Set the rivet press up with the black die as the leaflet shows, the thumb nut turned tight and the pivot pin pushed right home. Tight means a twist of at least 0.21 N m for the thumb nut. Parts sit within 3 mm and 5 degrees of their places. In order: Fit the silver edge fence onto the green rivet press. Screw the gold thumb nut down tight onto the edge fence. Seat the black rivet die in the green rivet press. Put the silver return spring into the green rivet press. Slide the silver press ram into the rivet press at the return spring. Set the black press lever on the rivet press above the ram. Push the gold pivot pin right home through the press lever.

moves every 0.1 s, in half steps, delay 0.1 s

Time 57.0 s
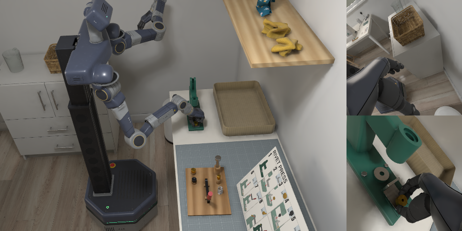C541 R524829610500600500591500542018t514531624i525564625m507563625r490541558l479540553e442798549 L449767792505599513597493521096t515512623i521394624m504394625r487393622l472396602e470734715

R498498500500534500500t505532486r500501498l500501499
R498498500500534500500
R500498500500534500500
R500498498500534500500t506532487m499485493r499501499l500501499
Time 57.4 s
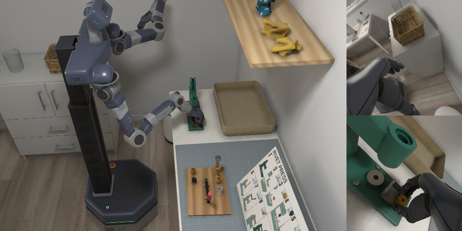C541 R524829610500600500598500518018t514531624i525564625m507563625r490542556l478541552e443798552 L449767792505599513597493521096t515512623i521394624m504394625r487393622l472396602e470734715

R498498498500536500500
R500498498500536500500
R500498498500534500500
R500496498500534498500
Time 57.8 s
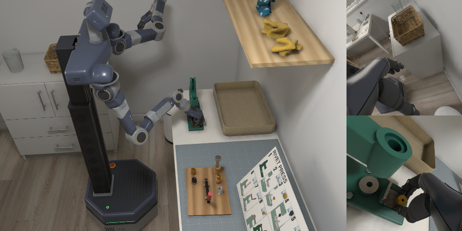C541 R524829610500600500600500491018t515530624i525564625m506563625r490543556l478542551e446797556 L449767792505599513597493521096t515512623i521394624m504394625r487393622l472396602e470734715

R500498498500536498500
R500498498500536500500
R500498498500534500500
R500498498500534500500
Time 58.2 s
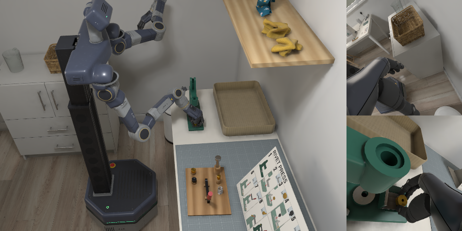C541 R524829610500600500594500466018t515530624i525564625m506563625r490543556l478542551e449796560 L449767792505599513597493521096t515512623i521394624m504394625r487393622l472396602e470734715

R500496498500534500500e531484520
R500498498498536500500
R500498498498536500500
R500498498500534500500t507533486
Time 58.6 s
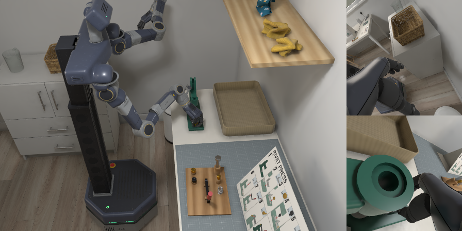C541 R524829610500600500582500443018t514530624i525563625m506563625r490543556l478542551e454793565 L449767792505599513597493521096t515512623i521394624m504394625r487393622l472396602e470734715

R500498496500534500500
R500496496500526500500
hold
hold
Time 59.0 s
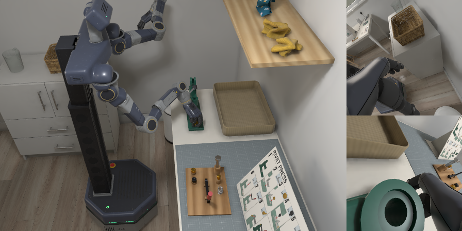C541 R523829610500600500568500427018t515530624i525564625m506563625r490543556l478542551e457791569 L449767792505599513597493521096t515512623i521394624m504394625r487393622l472396602e470734715

hold
Rt505524492i497488497m499490496
Rt501507498i499497499m500497499
Rt500499500i500501500m500501500
Rt500498500i501502500m500502500
Rt500498500i501503500m500503500
